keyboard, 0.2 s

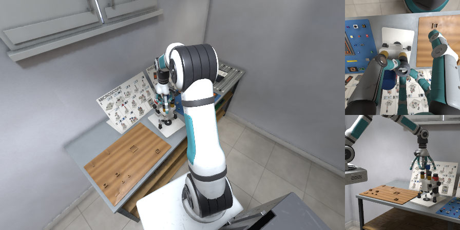R -49 628 662, 0 100 0, -99 0 13, 29, tips 0 -21 145, 89 -29 145, 13 19 146, -13 18 146, -90 -29 145. Base. Camera 904, 0 75 66, 100 0 0

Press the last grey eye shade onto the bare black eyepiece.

> f1 x15 ring -1 -2 0
